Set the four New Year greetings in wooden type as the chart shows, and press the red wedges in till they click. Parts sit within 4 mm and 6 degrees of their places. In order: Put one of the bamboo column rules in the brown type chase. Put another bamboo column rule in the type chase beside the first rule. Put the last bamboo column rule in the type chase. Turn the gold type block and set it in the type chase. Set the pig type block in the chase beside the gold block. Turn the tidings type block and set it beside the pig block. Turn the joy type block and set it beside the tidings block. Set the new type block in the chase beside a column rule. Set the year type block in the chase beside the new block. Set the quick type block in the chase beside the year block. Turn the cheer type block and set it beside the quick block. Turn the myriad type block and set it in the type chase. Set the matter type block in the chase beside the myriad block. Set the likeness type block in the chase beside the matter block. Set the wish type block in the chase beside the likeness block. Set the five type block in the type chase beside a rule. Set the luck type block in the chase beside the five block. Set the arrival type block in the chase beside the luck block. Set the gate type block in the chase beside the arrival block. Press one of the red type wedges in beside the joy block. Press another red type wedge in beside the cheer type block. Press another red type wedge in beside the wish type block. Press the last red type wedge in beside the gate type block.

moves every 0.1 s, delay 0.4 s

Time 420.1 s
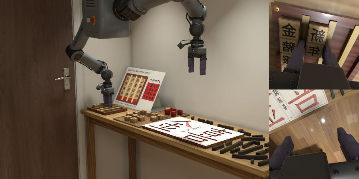C511 R578584762500600500541500409094e549483703 L451670961500600500563500422039e404569909

L536498461
L537500461500501500500
L536500459500502500500
L537500459
L537500460500501500500
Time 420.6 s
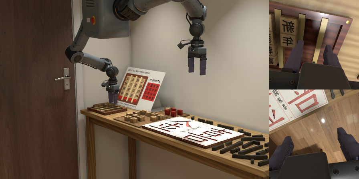C511 R578584762500600500541500409094e549483703 L463663948500600500562500422044e404572904

L536500460500501500500
L536500461500501500500
L534500463500501500500
L530501466
L522502475500501500500
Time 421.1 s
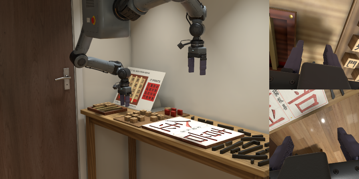C511 R578584762500600500541500409094e549483703 L484663926500600500560500420044e412578895

L514504484
L507504492
hold
L500501500
hold
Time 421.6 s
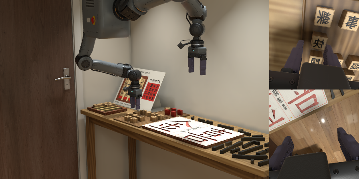C511 R578584762500600500541500409094e549483703 L500663908500600500559500419044e421582891

hold
hold
L500505500
L500509500
L500512500
L500513500500500499460
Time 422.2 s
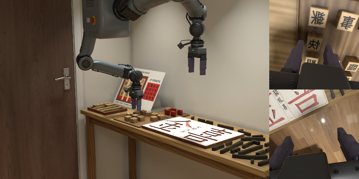C511 R578584762500600500541500409094e549483703 L501664907500600500559500419044e422582892

L500510500499500499460
L500504501500500500460
L501501500
L500500500500500500463
hold
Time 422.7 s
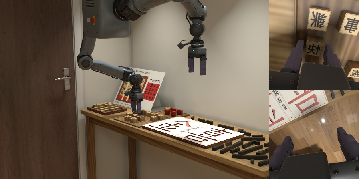C511 R578584762500600500541500409094e549483703 L501670907500600500559500419044e422581896

hold
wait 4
L500493500
L499485501
L492478507
L482476515
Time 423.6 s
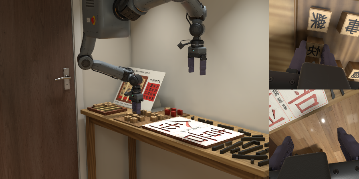C511 R578584762500600500541500409094e549483703 L501671907500600500559500419033e422581896

L470484524500499501500
L462494530
L459499533500499500500e478490506
L459500534500499500500e477488511
L460500534500499500500e479488511
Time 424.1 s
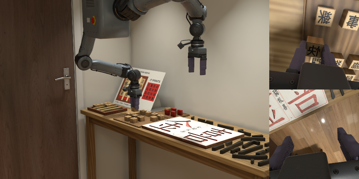C511 R578584762500600500541500409094e549483703 L499663909501600500559500419033e419582890

L460500533500498500500
L459500533
L460500533
L460500533500499500500
L461501533
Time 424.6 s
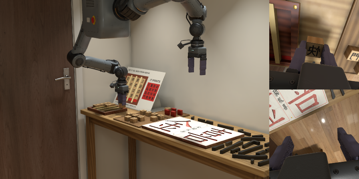C511 R577584762500600500541500409094e549483703 L477660926500600500560500420033e408576891

L464503531
L470505526501499500500
L481508517
L492511509
L499508504
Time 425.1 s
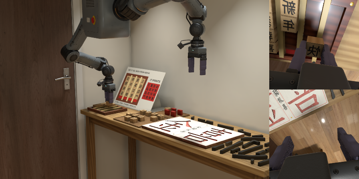C511 R578584762500600500541500409094e549483703 L454660944500600499562499422033e398569898

L500504501
hold
hold
L501500500
hold
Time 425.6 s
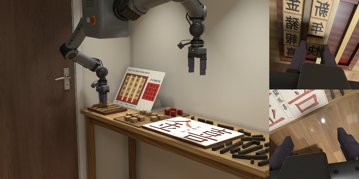C511 R578584762500600500541500409094e549483703 L443665955501600500563500422033e396567902

hold
hold
L501504501
L502509502
L502511502
L501509502500500501510
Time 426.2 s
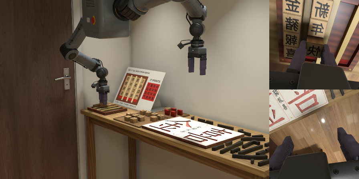C511 R578584762500600500541500409094e549483703 L443665955500600500563500422033e396567902

L501506502500500501506
L502503501500500500500
hold
hold
hold
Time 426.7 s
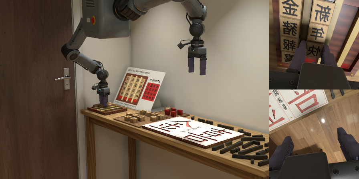C511 R577584762500600500541500409094e549483703 L444669955500600500563500422033e399568903

hold
L500493500
L501485499500501500505
L507477496500503500500
L517474490500507500500
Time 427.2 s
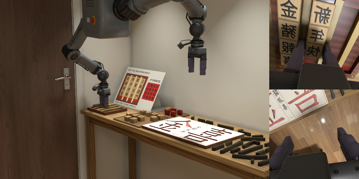C511 R578584762500600500541500409094e549483703 L444670956500600500563500422039e399568903

L531482482500515500500
L540492476499522500500
L544498474499527500500
L543500475500530500500
L540500475500531500500
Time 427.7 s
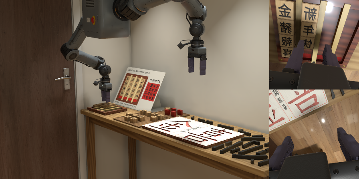C511 R577584762500600500541500409094e549483703 L450660952500600500556500417044e397567903

L539500476499532500500
L538500477499532500500e522507512
L537500478500531499500e524508510
L538500477500531499500e527508510
L540499477500531500500
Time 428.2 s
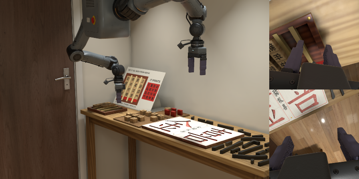C511 R577584762500600500541500409094e549483703 L473659939500600500504500400044e405570909

L542500475499530500500
L542501474499528500500
L538504476500522500500
L532507481500516500500
L519511488500510500500
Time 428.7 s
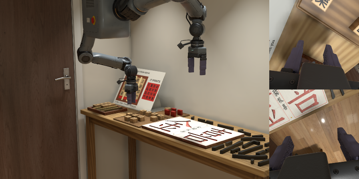C511 R578584762500600500541500409094e549483703 L495659926500600500445500416044e420574915

L509512495500504499500
L502509499
L500504500
L500501500500500500500
hold
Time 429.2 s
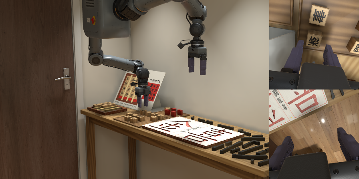C511 R578584762500600500541500409094e549483703 L512663916499600500421500439044e437578917

hold
hold
L500504500
L500509501
L500512500
L500513500500500500460
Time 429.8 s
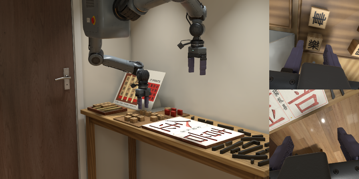C511 R578584762500600500541500409094e549483703 L512665916500600500421500439044e437578917

L500510500500500500460
L500504500500500499460
hold
hold
L500501500500500500464
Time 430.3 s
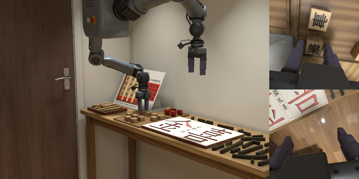C511 R578584762500600500541500409094e549483703 L512669916500600500421499439044e438578917

hold
hold
hold
L500493500
L499483500500499500500
L494471502500496500500
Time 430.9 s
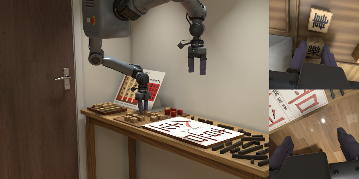C511 R578584762500600500541500409094e549483703 L512671916500600500421500439033e438577917

L486465506500491501500
L470476514500484501500e476499492
L457490520500477501500e462494493
L449498522500471501500e455490493
L450499523500468500500e456489491
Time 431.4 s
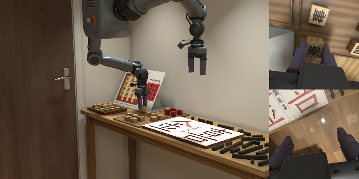C511 R578584762500600500541500409094e549483703 L510661916501600500424501435033e435577917

L452500522500467500500e459489488
L453500521500467500500e464488485
L455501520500467500500
L455501520500467500500
L453500521500467501500
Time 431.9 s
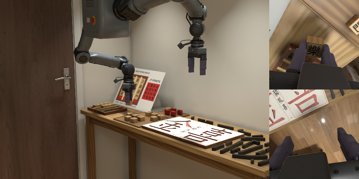C511 R578584762500600500541500409094e549483703 L486656927500600500465500406033e415574912

L451500522500468501500
L450500522500470500500
L451502521501474500500
L457508520501481500500
L467514517500488500500
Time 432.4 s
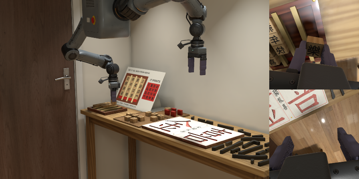C511 R578584762500600500541500409094e549483703 L460656939500600499529499404033e398568903

L483517510500494500500
L496516504
L501511500
L501505500
hold
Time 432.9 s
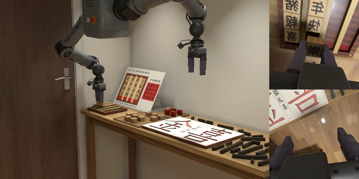C511 R577584762500600500541500409094e549483703 L437661949500600499562499422033e390563897

hold
L500500500
hold
hold
L501504501
L502509502500500501500
